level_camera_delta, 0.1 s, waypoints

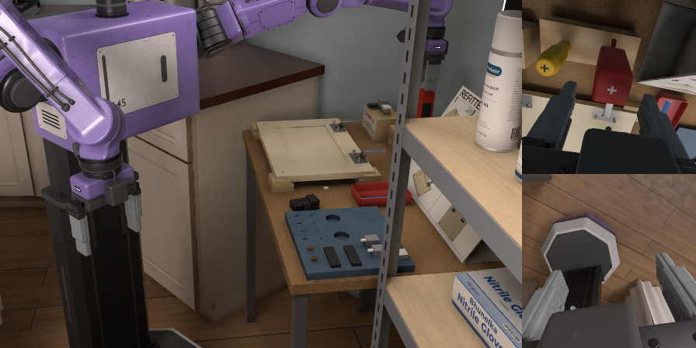R -258 568 916, 0 100 0, -67 0 -74, 94. L 455 519 1641, -1 100 0, 17 0 -99, 66. Base. Camera 1548, 0 44 90, 100 -1 0

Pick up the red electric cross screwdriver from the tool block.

R500500500500499500500 L505526498500500500500 B500500500
